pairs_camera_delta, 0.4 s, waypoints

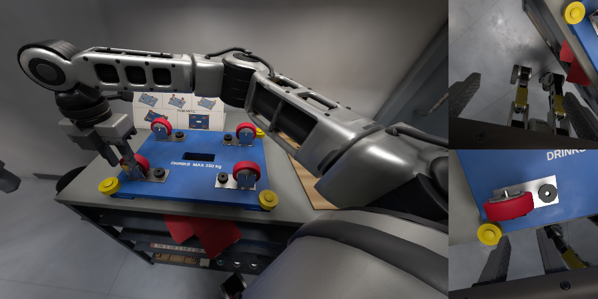R -248 29 364, 0 74 67, 100 7 -7, 35. L -326 63 164, 0 74 67, 83 -37 42, 110. Base. Head -34 42. Camera 1262, 0 -74 -67

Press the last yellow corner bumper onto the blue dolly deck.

R: position x=+147 y=-28 z=+14 rotation rx=-0.4 ry=+0.2 rz=-0.2 | L: position x=+0 y=+0 z=+0 | base forward=+0 left=+0 turn_left=+0.0
